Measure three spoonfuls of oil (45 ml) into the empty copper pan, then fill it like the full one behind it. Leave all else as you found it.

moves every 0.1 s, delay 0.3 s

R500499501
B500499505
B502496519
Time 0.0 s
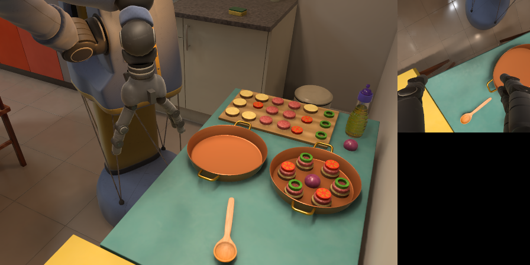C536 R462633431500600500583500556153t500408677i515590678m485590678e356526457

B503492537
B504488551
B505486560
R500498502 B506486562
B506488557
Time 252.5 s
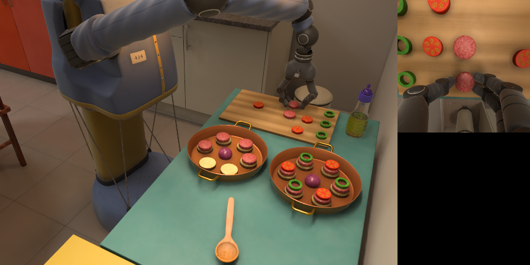C536 R588671536500600500412500548037t500470676i515529678m485530678e499553480

R477475471e473483478
R471485462e470489469
R469492460e469494465
R468496460e469497466
R468496460e468497468
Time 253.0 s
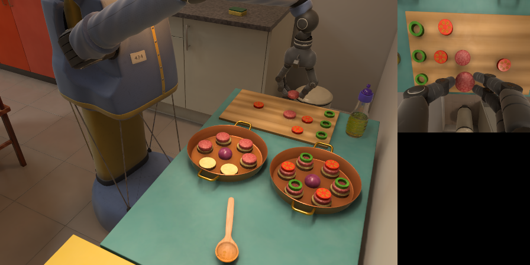C536 R583656529501600500412501548037t500470676i515529678m485530678e489543475

R468496460e467498470
R468496460e467499471
R468498460e466500472
R469498461e466500474
R469499461e465502475
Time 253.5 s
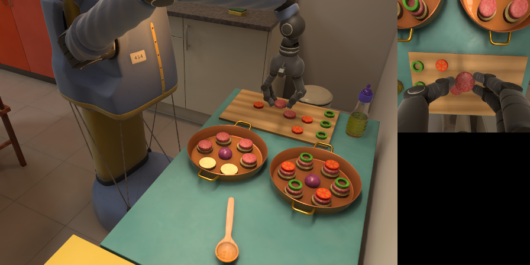C536 R566653507501600500412501548037t500470676i515529678m485530678e470540456

R469499460e464502476
R468499460e464503477
R468500460e464505478
R468501460e464505480
R468502460e464505482
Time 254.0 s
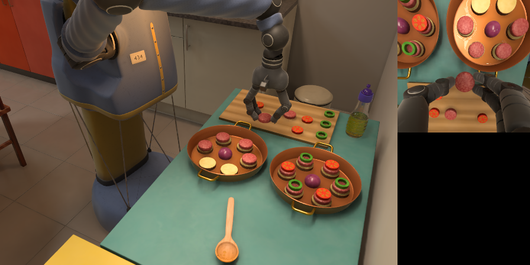C536 R548653484501600500412501548037t500470676i515529678m485530678e450540441

R469502460e464506483
R469503461e464508484
R470504463e466509485
R473507466e471511486
R482517478e484514488
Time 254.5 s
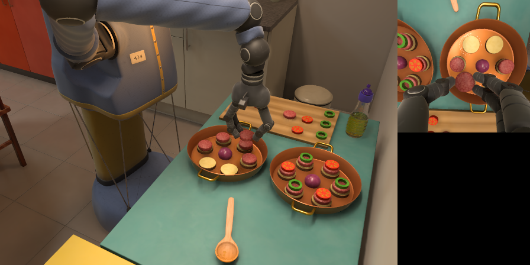C536 R531654461501600500412500548037t500471676i515529678m485530678e428542430

R491526490e497516490
R498525497e504514493
R500520500
R499515502
R499510502
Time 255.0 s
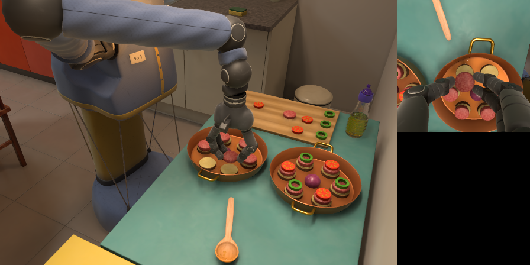C536 R519663446501600500412500548037t500471676i515529678m485530678e415548423

R500504501
hold
R500499502
R500499502
hold
